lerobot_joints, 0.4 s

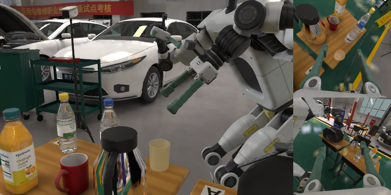R joints 79 35 -17 132 -64 18 -119, 435 -35 1176, -5 99 -16, 91 11 39, 124. L joints 68 97 -29 142 -54 -19 -41, 514 434 1014, 69 -12 -71, 0 -99 17, 101. Torso joints 367. Camera 670 1153 1226, -11 -96 -27, -99 12 1
{"right_j1.pos": 79.2, "right_j2.pos": 34.9, "right_j3.pos": -17.3, "right_j4.pos": 131.9, "right_j5.pos": -63.8, "right_j6.pos": 17.6, "right_j7.pos": -118.5, "right_grip.pos": 100, "left_j1.pos": 68.4, "left_j2.pos": 97.4, "left_j3.pos": -29.1, "left_j4.pos": 141.9, "left_j5.pos": -53.7, "left_j6.pos": -18.5, "left_j7.pos": -41.3, "left_grip.pos": 82, "t1.pos": 367.3}

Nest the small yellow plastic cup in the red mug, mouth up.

{"right_j1.pos": 79.1, "right_j2.pos": 35.0, "right_j3.pos": -17.2, "right_j4.pos": 132.0, "right_j5.pos": -63.7, "right_j6.pos": 17.7, "right_j7.pos": -118.5, "right_grip.pos": 100, "left_j1.pos": 61.7, "left_j2.pos": 80.7, "left_j3.pos": -30.1, "left_j4.pos": 140.9, "left_j5.pos": -60.8, "left_j6.pos": -38.5, "left_j7.pos": -51.5, "left_grip.pos": 73, "t1.pos": 367.3}
